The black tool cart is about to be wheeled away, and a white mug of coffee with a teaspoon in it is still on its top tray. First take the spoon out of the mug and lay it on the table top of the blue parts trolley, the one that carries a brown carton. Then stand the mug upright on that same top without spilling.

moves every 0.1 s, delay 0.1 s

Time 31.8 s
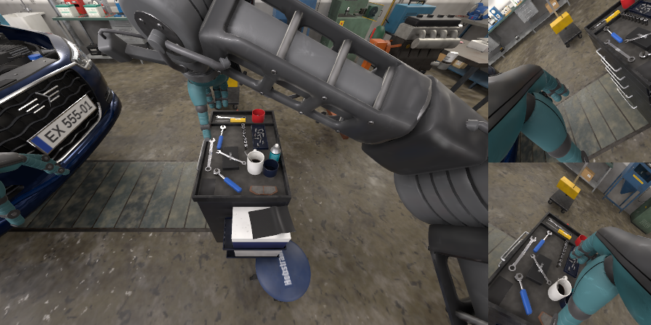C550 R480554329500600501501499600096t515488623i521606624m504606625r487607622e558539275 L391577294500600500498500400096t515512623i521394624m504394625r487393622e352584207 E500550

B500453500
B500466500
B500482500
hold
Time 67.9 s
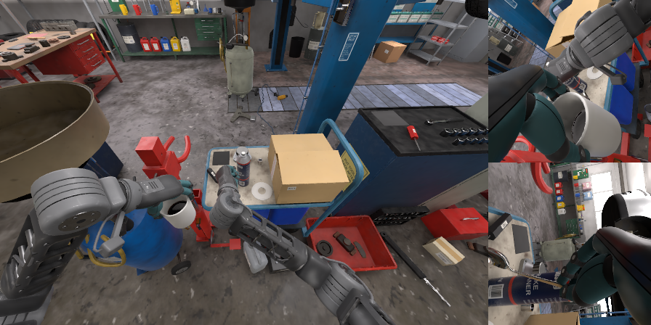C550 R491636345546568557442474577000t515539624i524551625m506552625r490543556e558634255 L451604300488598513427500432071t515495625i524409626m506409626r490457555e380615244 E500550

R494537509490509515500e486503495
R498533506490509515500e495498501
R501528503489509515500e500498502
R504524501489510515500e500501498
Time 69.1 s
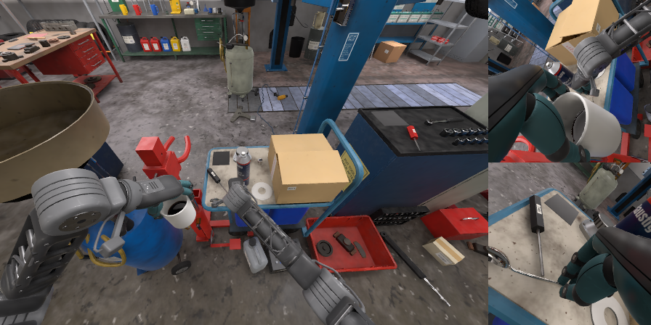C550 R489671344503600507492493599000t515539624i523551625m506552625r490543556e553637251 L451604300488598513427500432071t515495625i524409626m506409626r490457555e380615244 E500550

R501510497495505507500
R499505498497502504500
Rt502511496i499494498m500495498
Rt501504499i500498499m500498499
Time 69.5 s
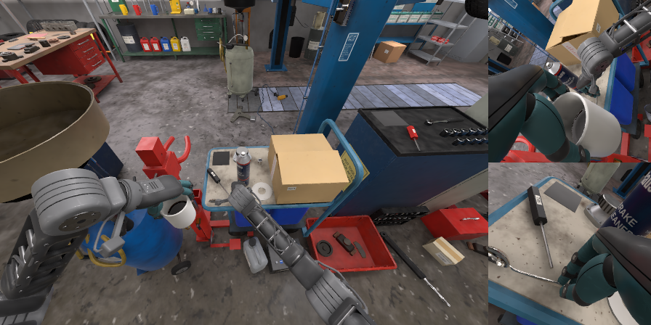C550 R489676343492600500499500600000t515539624i523551626m506552625r490543556e554637251 L451604300488598513427500432071t515495625i524409626m506409626r490457555e380615244 E500550

Rt500499500i500501500m500501500
Rt500497500i500503500m500503500
Rt500495500i500505500m500505500
Rt500487500i500514500m500515500r500498504
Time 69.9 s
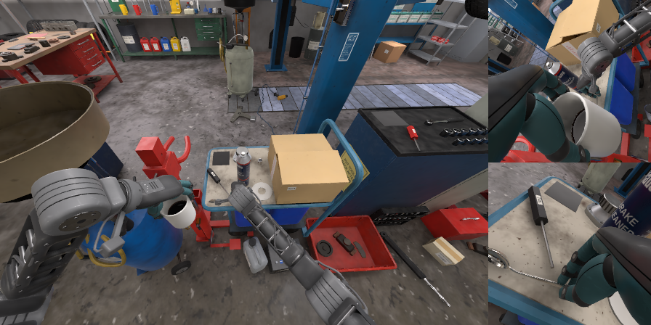C550 R489676343492600500499500600001t515537625i524553626m506553626r490543556e554637251 L451604300488598513427500432071t515495625i524409626m506409626r490457555e380615244 E500550

Rt500490500i499512500m500512500r500497506
Rt500494500i500509500r500498508
hold
Rr500500504
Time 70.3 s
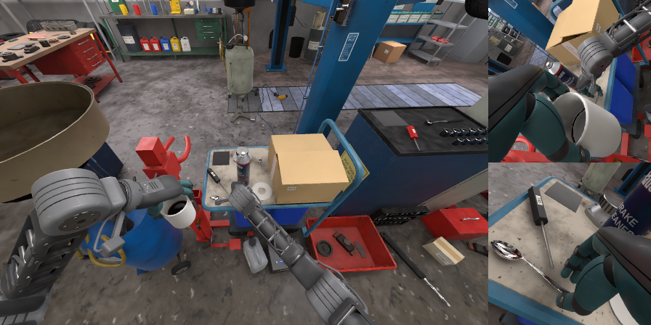C550 R489676343492600500499500600024t515527625i523565626m506566625r490540561e554637251 L451604300488598513427500432071t515495625i524409626m506409626r490457555e380615244 E500550

hold
Rr500500502
hold
hold
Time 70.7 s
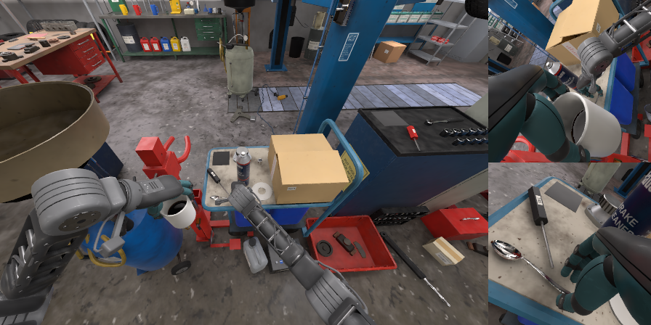C550 R489676343492600500499500600025t515527625i524566626m506567625r490540565e554637251 L451604300488598513427500432071t515495625i524409626m506409626r490457555e380615244 E500550

R500491500
R501480499
R502467497e509494509
R505460494t500495500i500505500m500505500e516491513
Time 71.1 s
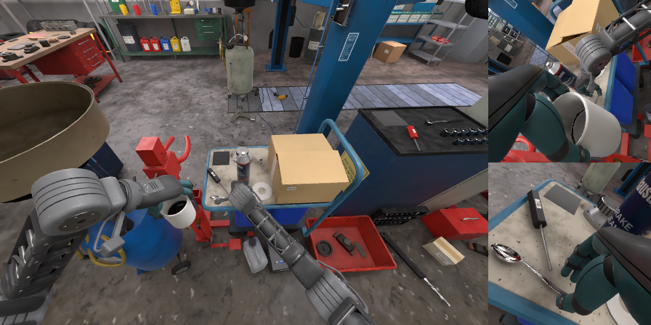C550 R489672343492600500499500600025t515527625i524566626m506567625r490540566e555637251 L451604300488598513427500432071t515495625i524409626m506409626r490457555e380615244 E500550

R512454489t500483500i500517500m500517500e524489514
R519454484t500472500i500526500m500528500e531488512
R526456479t500467498i500534498m500528501e539486511
R531460476m500524499e539489506
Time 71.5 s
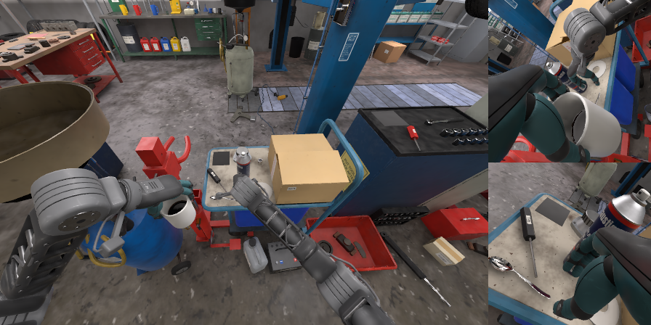C550 R493655338491600501499499600055t515512625i524582626m507582626r490540566e564633256 L451604300488598513427500432071t515495625i524409626m506409626r490457555e380615244 E500550

R534461475t500486498
R536462474 L500499501
R538464475499500499500 L501502508
R540466476 L503506518500499500500
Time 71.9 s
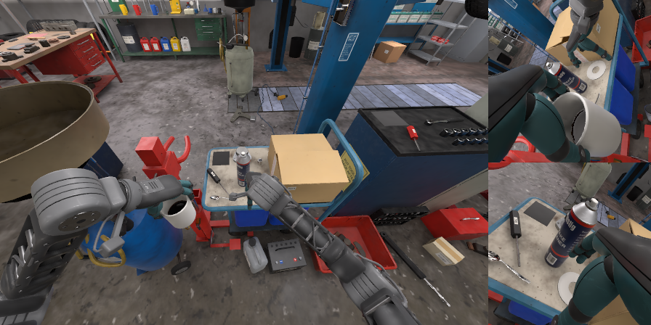C550 R506639328491600501499499600096t515488623i524606624m507606625r490540566e578630256 L451604300488598513427500432071t515495625i524409626m506409626r490457555e380615244 E500550

R543469477499500498500 L506510530500498500500
R545471478 L508514540501498500500
R547473479499501497500 L508516545501498501500
R549475480499501497500 L508517547501498501500
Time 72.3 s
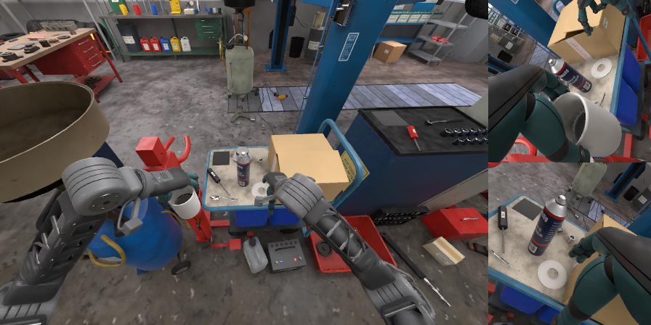C550 R523626319493600501499499600096t515487623i524606624m507606625r490540566e590629252 L454608310488599512428500431071t515495625i524409626m506409626r490457555e384616248 E500550

R550477481499501497500e537487486 L508517548501497500500
R550479481499500497500e548476483 L509518548501497500500
R549479482499500497500e556463481 L509517548
R545481483499501497500e556457478 L509517548501498500500
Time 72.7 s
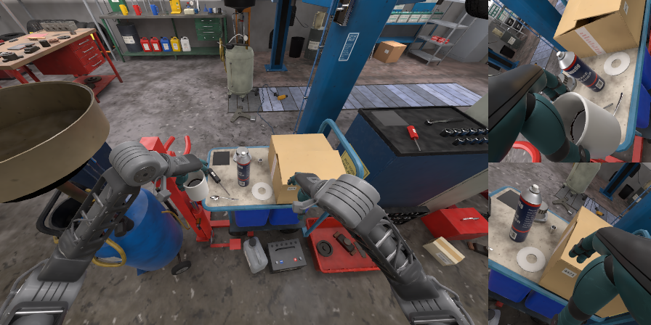C550 R542616310497600500500500600096t515487623i524606624m507606625r490540566e605623246 L457616329487599512431499428071t515495625i524409626m506409626r490457555e392617255 E500550

R535484487e541467479 L509517548501498500500
R524489490 L510518546501498500500
R512495495500500500500 L510519544501498501500
L511521542
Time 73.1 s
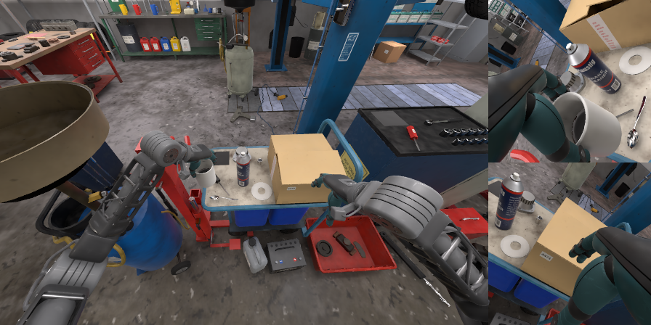C550 R557610304500600500501500600096t515487623i524606624m507606625r490540566e622610238 L461624348487599511432499426071t515495625i524409626m506409626r490457555e401615263 E500550

L513523540501499500500
L514524538
L516526535
L516526533502500500500
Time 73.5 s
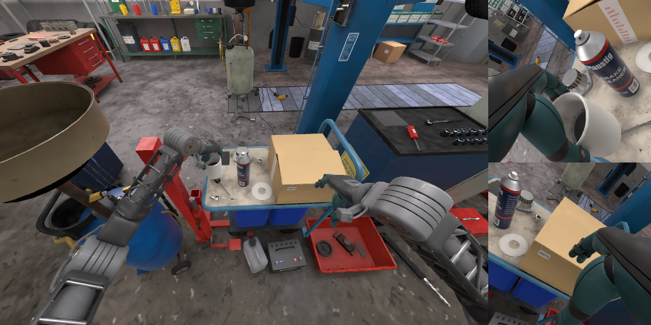C550 R558610304500600500501500600096t515487623i524606624m507606625r490540566e623610237 L467633364486599510434499425071t515495625i524409626m506409626r490457555e412613269 E500550

L514527529
L512526524
L511526519
L510525517
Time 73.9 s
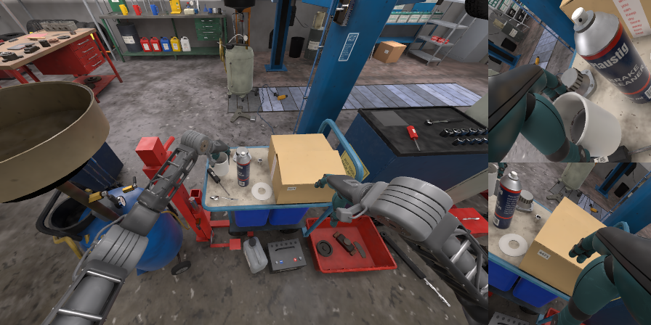C550 R558610304500600500501500600096t515487623i524606624m507606625r490540566e623610237 L473645376486598511434499425071t515495625i524409626m506409626r490457555e424610274 E500550

L508522513
L506517510
L503510505
hold
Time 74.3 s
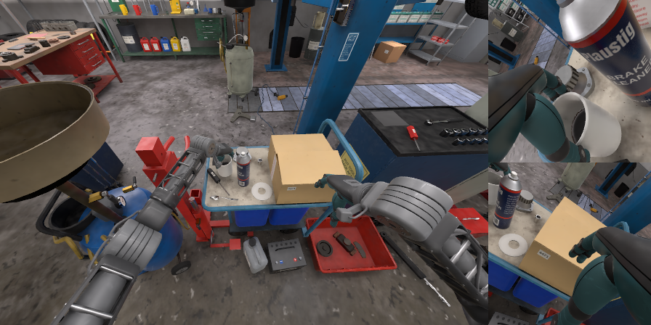C550 R558609304500600500501500600096t515487623i524606624m507606625r490540566e623610237 L476655381487598511434500425071t515495625i524409626m506409626r490457555e432608276 E500550

hold
hold
hold
L501498501t502469496m500516498
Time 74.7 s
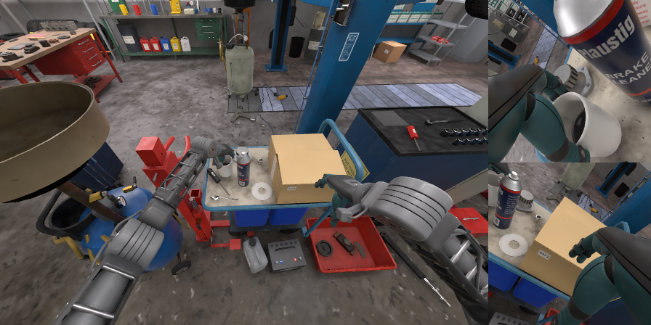C550 R558610304500600500501500600096t515487623i524606624m507606625r490540566e623610237 L477656382487598512434500425071t515495625i524409626m506409626r490457555e433608276 E500550

hold
hold
L501498501
hold
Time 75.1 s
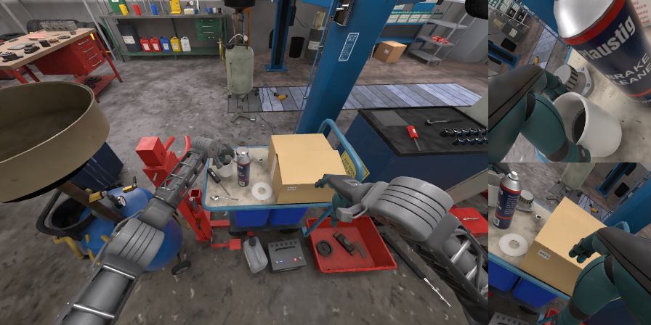C550 R558610304500600500501500600096t515487623i524606624m507606625r490540566e623610237 L477656382487598512434500425071t516495625i524409626m506409626r490457555e433608276 E500550

hold
hold
L500500501
L501503501
